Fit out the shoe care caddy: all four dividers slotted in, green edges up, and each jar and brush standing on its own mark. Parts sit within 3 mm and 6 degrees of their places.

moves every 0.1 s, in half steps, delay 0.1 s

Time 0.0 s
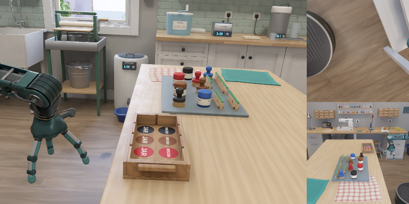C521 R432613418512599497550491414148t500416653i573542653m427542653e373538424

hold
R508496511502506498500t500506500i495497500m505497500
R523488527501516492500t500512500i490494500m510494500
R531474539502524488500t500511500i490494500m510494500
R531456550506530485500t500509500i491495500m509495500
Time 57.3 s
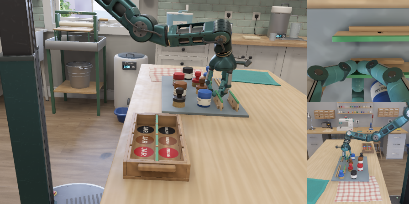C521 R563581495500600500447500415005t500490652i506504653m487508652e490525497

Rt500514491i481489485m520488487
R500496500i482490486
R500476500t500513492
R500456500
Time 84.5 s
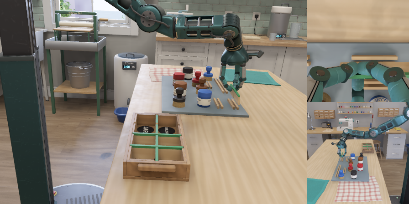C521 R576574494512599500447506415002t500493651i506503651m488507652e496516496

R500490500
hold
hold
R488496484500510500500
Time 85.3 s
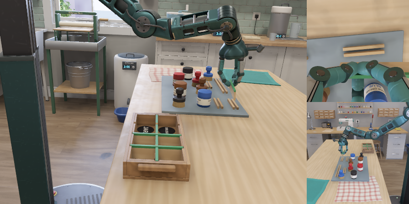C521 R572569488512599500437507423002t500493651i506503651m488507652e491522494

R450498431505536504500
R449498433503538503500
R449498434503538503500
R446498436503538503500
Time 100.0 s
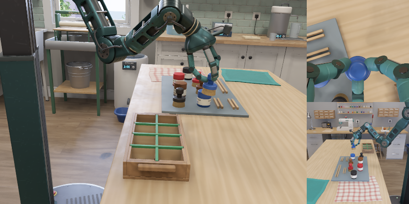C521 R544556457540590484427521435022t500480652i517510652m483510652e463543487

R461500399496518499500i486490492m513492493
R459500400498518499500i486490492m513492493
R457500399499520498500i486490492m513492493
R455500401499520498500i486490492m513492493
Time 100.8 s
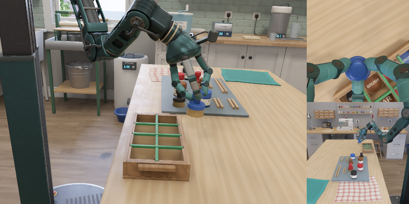C521 R526556413537588472413523457022t500480652i517510652m483510652e456538471

R448508407497518497500t500513495i485489492m514491493
R448516409497518497500i485489492m514491493
R451526414497518495500t500513494i484489491m514491492
R462536439497512497500i484488491m514491492
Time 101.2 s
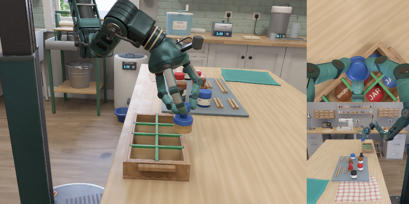C521 R515558392535587465408524468022t500480652i517510652m483510652e451534462

R475538463498508499500i484488491m514491492
R490524484t500511495i487490493m512492494
R499508496t500509496i489491494m509493495
Ri489491494m509493495
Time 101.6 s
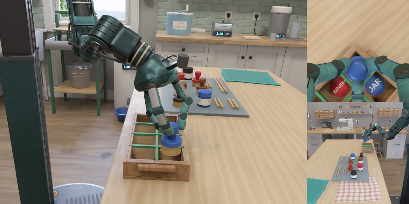C521 R509565382534586462407525474022t500480652i517510652m483510652e448533459

Ri489491494m510493495
Rt500510496i489491494m510493495
Ri489491494m510493495
R499502504i489491494m510493495
R499504510i490491494m510493495
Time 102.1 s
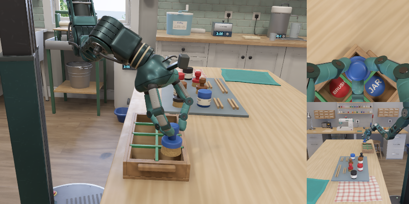C521 R509565382534586462407525474023t500480652i517510652m483510652e448533460

R499512510i490491494m510493495
R500524506i490491494m510493495
R499534502i489491494m510493495
R500536500i490491494m510493495
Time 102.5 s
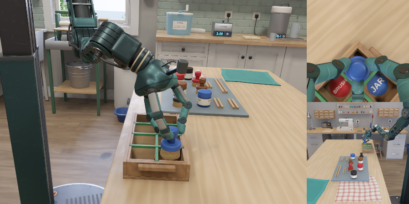C521 R509569384534586462407525474023t500480652i517510652m483510652e448534461

R500534500i490491494m510493495
R500530500i490491494m509493495
R500522500498500499500i490491494m509493495
Ri490491494m509493495
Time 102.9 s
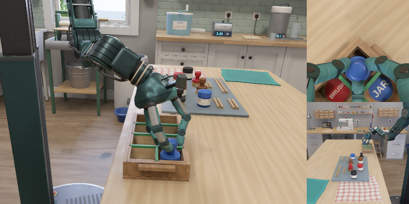C521 R509575384534586462407525474023t500480652i517510652m483510652e448535462

Ri490491495m509493496
Rt500511495i489490494m510493495
Ri489490494m510493495
Rt500505498i494495498m505496498
Rt500499500i499500500m501500500
Ri501500500m499500500
R500502500t500499500i501501500m499501500
Rt500498500i502501500m498501500
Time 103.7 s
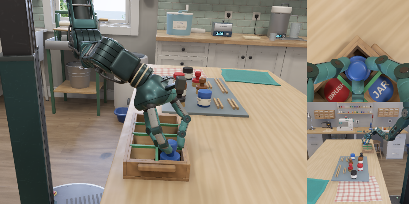C521 R509576384534586462407525474025t500478653i518510653m483510652e447535462

Rt500497500m497502500
Rt500496500i504502499m495503500
Rm494504501
Rm494504501
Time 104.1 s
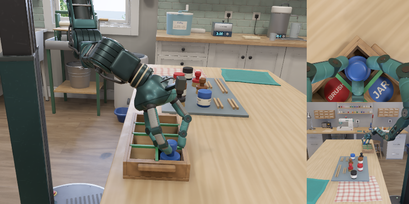C521 R509576384534586462407525474031t500475653i521512652m481511651e447535462

Rm494504501
R497490503m494504501
R493472508m493504502
R499454523498496499500t500496500i504502501m493504501
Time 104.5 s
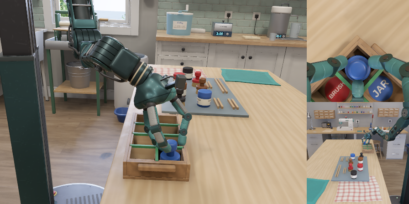C521 R509575384534586462407525474037t500474653i523513652m476514652e447535462

R514444544498490501500m498501500
R529448565494484505500m501500500
R540458583493480504500i501501500
R543472594491478502500m502499500
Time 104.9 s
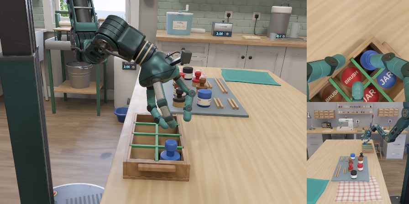C521 R512564395536585462409523465045t500470653i526515653m473516653e448538466

R542480598492476500500
R539486599492476500500
R539490599490476497500
R537494599491476495500
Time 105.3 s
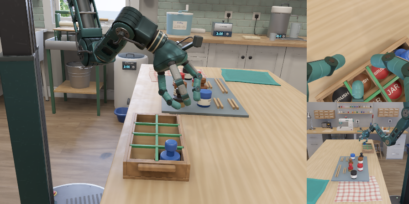C521 R521560416542583463416520449044t500470653i526515653m474515653e450544477

R535498600491474495500
R532500602493474496500
R532500602494474498500
R530498601496474499500
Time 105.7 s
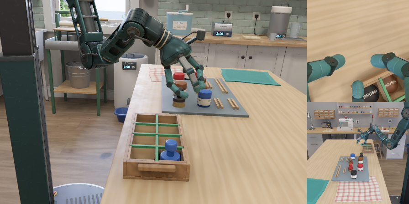C521 R529559438551579466428518433044t500470653i526515653m474515653e448549488

R530500603498474499500
R527502604500474500500
R525500604500474500500
R523500603499474502500
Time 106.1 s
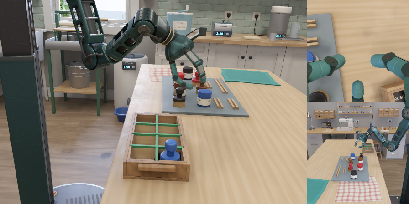C521 R535559461557578475442517420044t500470653i526515653m474515653e448551495

R521500602499474502500
R519500604499474502500
R519500604499474502500
R519500604503472503500
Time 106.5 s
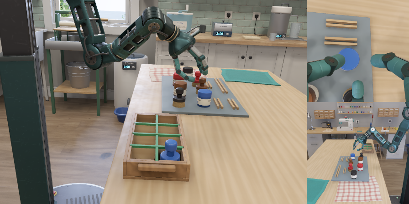C521 R540559484559579485458515410044t500470653i526515653m474515653e449552501

R516498605504472507500
R515498605505472510500
R513500604507470511500
R511502603509468511500
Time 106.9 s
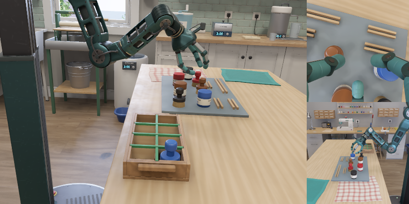C521 R543559507556583499476515404044t500470653i526515653m474515653e453551505

R510504605509470513500
R509506603509470511500
R507512600510470509500
R505516587508474509500
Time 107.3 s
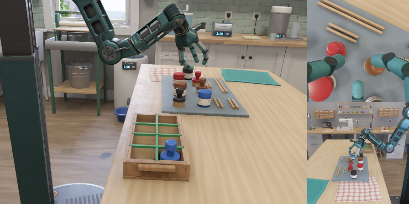C521 R545560530547586516497520402044t500470653i526515653m474515653e461548509

R502520563507480506500
R502518536505488504500
R500508513
R499500502501498498500
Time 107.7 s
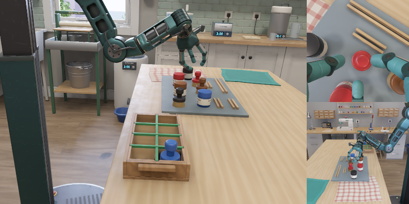C521 R546564542541588525508524403044t500470653i526515653m474515653e464547512

hold
hold
R508512494
R514526489
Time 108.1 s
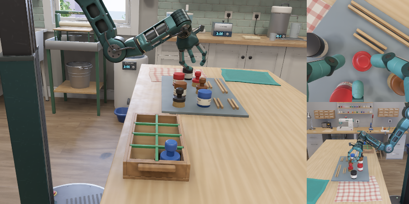C521 R546564542542587526509524403044t500470653i526515653m474515653e464547512

R515534492
R513538500
R509536505
R507530506
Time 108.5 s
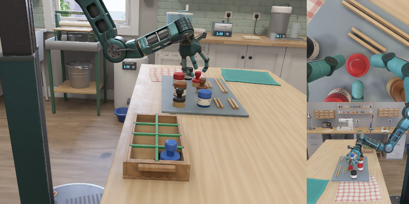C521 R549572541541587526509524403044t500470653i526515653m474515653e464547512

R505516504500502500500
R502506501
hold
Rt500503500i497498500m503498500
Rt500505500i495497500m505497500
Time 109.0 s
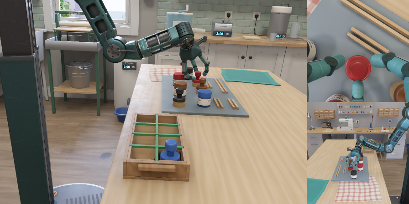C521 R550575541542587525508524403043t500470653i526515653m474515653e464547512

Rt500505500
Rt500505500i495497500m505497500
Rt500505500i495497500m505497500
Rt500505500i495497500m505497500
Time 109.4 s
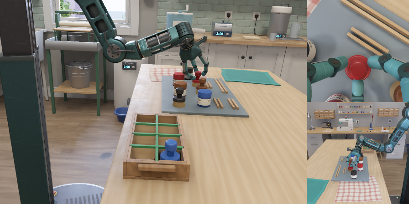C521 R550575541542587525508524403034t500475653i522513653m478512653e464547512

Rt500505500i495497500m505497500
Rt500501499i498499499m502499499
Rt500506497i492495496m508496496
Rt500511495i486492492m514492492
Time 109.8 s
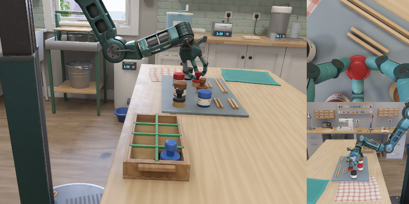C521 R549575541542587525508524403025t500479653i518511654m482510653e464547512

R500496500t500514494i483490490m517490490
R500476500m516491491
R500456500
R500448500
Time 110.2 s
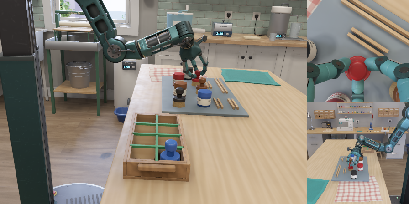C521 R549573541542587525508524403022t500480652i517510652m484509652e464547512

R500452500i484491492
R500470500
hold
hold
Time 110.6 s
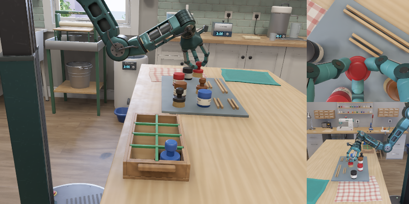C521 R550564541542587525508524403022t500480652i517510652m484509652e467545512

hold
R499484483499504502500
R497470461499510504500
R495466432500518506500
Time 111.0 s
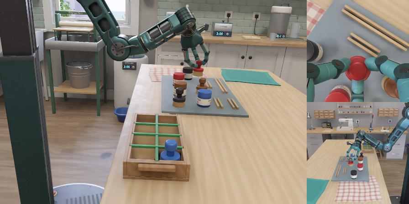C521 R549561539541588524506524403022t500480652i517510652m484509652e468545512

R492472408500526508500
R490480395498528508500
R489488392498530506500
R486494393498530506500
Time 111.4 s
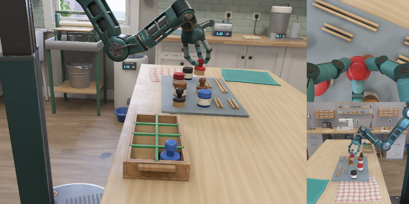C521 R548556519541590516487523404022t500480652i517510652m484509652e468544506

R484498393496530505500
R482498392496530505500
R480498394497530503500
R480500394497530503500
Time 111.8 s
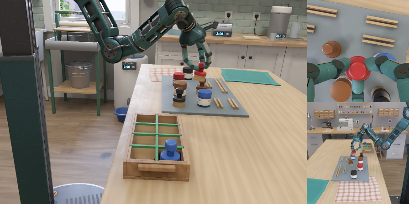C521 R544556495540592506465521409022t500480652i517510652m484509652e466545498

R478502393497530503500
R475500394496530501500
R473498396496530501500
R471500395496530499500
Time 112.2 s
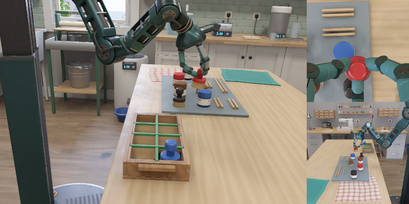C521 R539556472539592495445519419022t500480652i517510652m484509652e462544491

R471500395496530499500
R468500397496530499500
R466498398497530497500
R464500397497530497500
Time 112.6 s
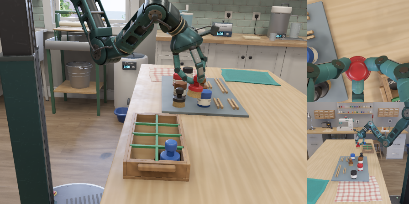C521 R532556449537592485429518432022t500480652i517510652m484509652e459544484

R464500397497528497500
R463500399495528494500
R459500400495530494500
R457502401495530494500t500513494i485490492m514491493
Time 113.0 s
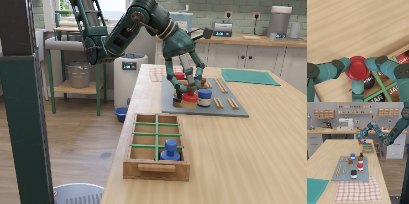C521 R524556427536590475416520449022t500480652i517510652m484509652e455542477

R456506403496528493500i485490492
R455516405496528493500i485490492
R457528412496526493500i485490491m515491492
R467536436495520494500i485490491
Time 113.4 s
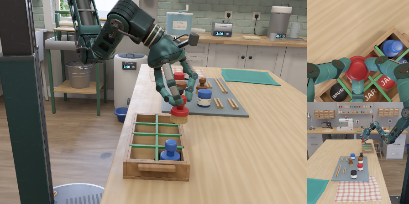C521 R514558405534587466409523467022t500480652i517510652m484509652e450541472

R478536462497512497500i485490491
R492524485i485490492
R499508498498502499500i485490492
Ri485490492
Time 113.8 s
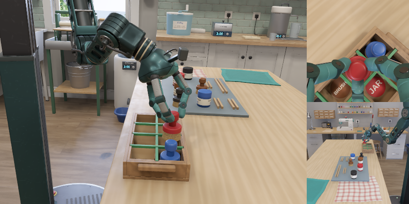C521 R510564398534586462407525474022t500480652i517510652m484509652e447541471

Ri485490492
Ri485490492
Ri485490492
R498502501i485490492
R494504507502500499500i485489492
R493512508i485489492
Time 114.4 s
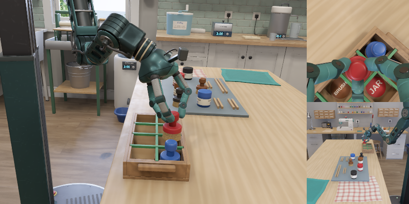C521 R510564398534586461407525474022t500480652i517510652m484509652e447542471

R496524505502500501500i485489492
R499534502i485489492
R500536500i485489492
R500536500i485489491m514491492
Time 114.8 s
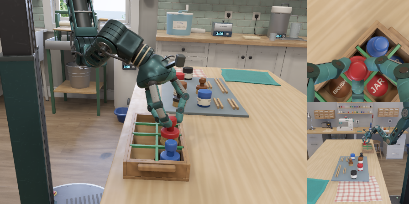C521 R509569399534586463407525474022t500480652i517510652m484509652e446543473

R500534500i485489491m514491492
R499524502i485489491m514491492
R499510502i485489492m514491493
Ri485489492m514491493
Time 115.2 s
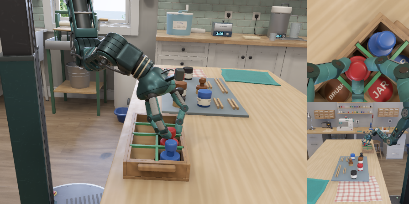C521 R509576399534586463407525474022t500480652i517510652m484509652e445544474

Ri485489492m514491493
Ri485489492m514491493
Rt500507497i492494496m507495496
Rt500499500i499500500m501500500
Ri501500500m499500500
Rt500499500i501501500m499501500
Rt500498500i502501500m498501500
Rt500498500i502501500m498501500
Rt500496500i504502500m496502500
Rm496502500
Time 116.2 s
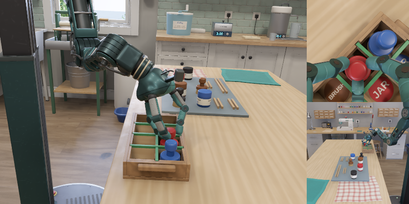C521 R509576399534586463407525474028t500477652i520511653m481511652e445544474

hold
R500500500
R497488503m497501501
R493468508
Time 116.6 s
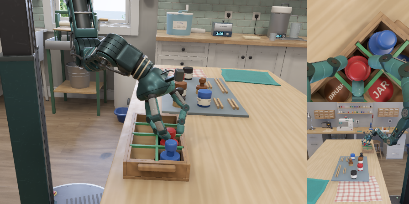C521 R509576399534586463407525474035t500474652i523513653m479512652e445544474

R501450525498496499500t500496500i504502500m495503500
R519444549496492499500m497502500
R534450573492488498500
R544462590491484495500
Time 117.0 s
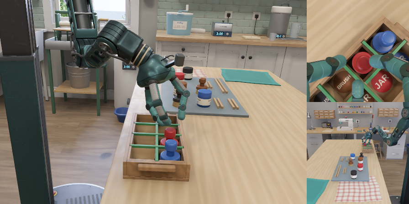C521 R510567405535586462408525471042t500471652i525514653m475515653e445545476

R545474599492480493500
R544482603492480493500
R542488604494480492500
R541492606496478493500
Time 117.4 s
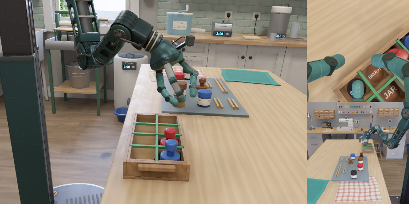C521 R520560425544581462413526458044t500470652i526515653m474515653e445549487

R540494604498478493500
R539498606502478494500
R537500607503478497500
R535500607504478499500
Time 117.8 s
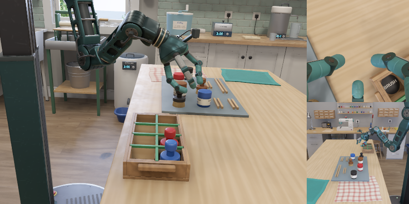C521 R528559446552579467421529446044t500470652i526515653m474515653e444552497

R532500608504478499500
R530500607504478499500
R530500609504476501500
R528498609505476504500
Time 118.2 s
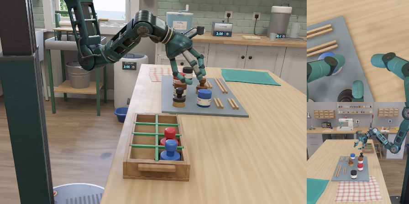C521 R536559472558579479432531433044t500470652i526515653m474515653e444553503

R525500610506478508500
R525504612505478512500
R523508611502478513500
R520510608500480513500
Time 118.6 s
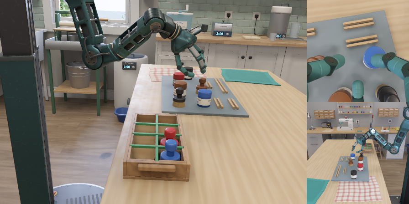C521 R541559493556582489441530425044t500470652i526515653m474515653e448553506

R516516594499482510500
R510520570500486508500
R506516542501492504500
R504508516
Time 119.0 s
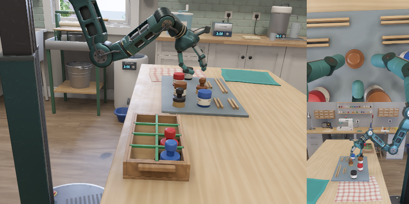C521 R545563517549587497451525417044t500470652i526515653m474515653e452552511

R499504502500498500500
hold
R500500500500500500500
R503506497
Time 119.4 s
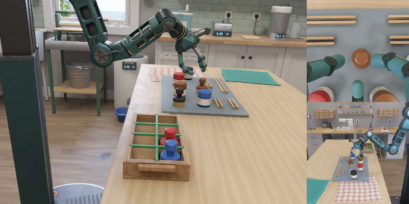C521 R546564519549587497452524416044t500470652i526515653m474515653e453552511

R509518490
R514530488
R515538492
R513538498
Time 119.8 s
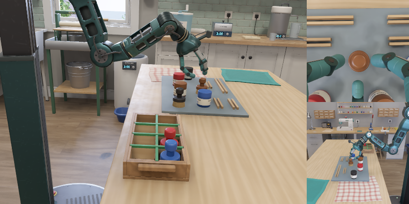C521 R547568517549587497452524416044t500470652i526515653m474515653e453552511

R511534499
R506524500
hold
R500502500
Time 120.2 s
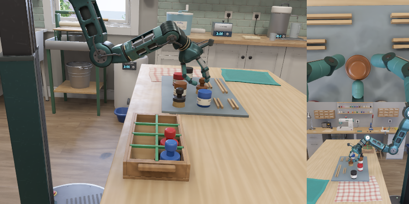C521 R550575517549587497452524416044t500470652i526515653m474515653e452552511

hold
Rt500505500i495497500m505497500
hold
Rt500505500i495497500
Rt500505500i495497500m505497500
